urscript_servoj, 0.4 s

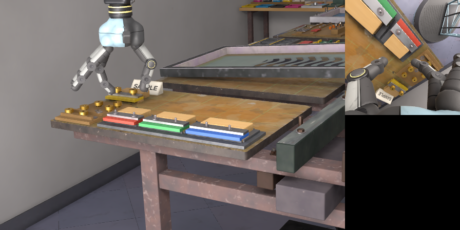R joints 23 29 50 131 -37 37 -121, 498 162 93, -3 0 -100, -100 7 3, 61, tips 0 -51 176, 30 125 157, 0 33 178, -30 124 157. Torso joints 589. Base. Camera 295 -1281 431, 21 94 -28, 97 -24 -6
servoj([0.4047, 0.5080, 0.8797, 2.2817, -0.6390, 0.6493, -2.1177])
rq_move(153)
set_thumb([0.000, -0.051, 0.176])
set_index([0.030, 0.125, 0.157])
set_middle([0.000, 0.033, 0.178])
set_ring([-0.030, 0.124, 0.157])
set_torso([0.589])
set_base([0.000, 0.000, 0.0000])

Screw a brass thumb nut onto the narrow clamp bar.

servoj([0.3354, 0.5116, 0.8857, 2.2816, -0.6386, 0.6461, -2.0638])
rq_move(190)
set_thumb([0.000, -0.034, 0.176])
set_middle([0.000, 0.027, 0.178])
set_base([0.000, 0.000, -0.0004])
